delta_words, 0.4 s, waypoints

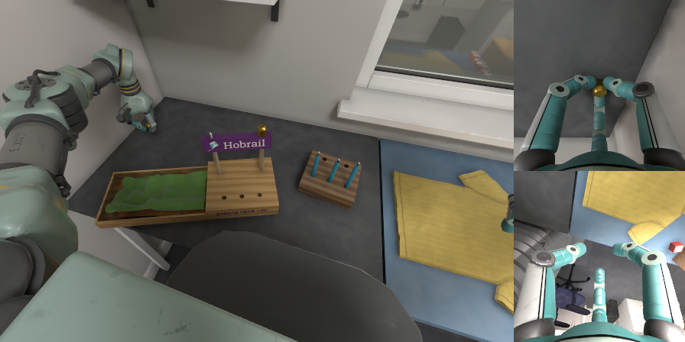R 397 308 126, 0 100 0, 87 0 -49, 44, tips 0 -30 147, 26 15 147, -26 15 147. L -385 542 623, -5 100 5, -93 -2 -36, 15, tips 0 15 146, 13 -6 146, -15 -8 146. Base. Head 19 52. Camera 559, 0 79 61, 100 0 0

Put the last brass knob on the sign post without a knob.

R right 0 tipaway 0 open 1t500500500i500500500m500500500 L right 10 up 27 near 12 tipaway 0 close 15t500493497i490505495m509505495 B500500500
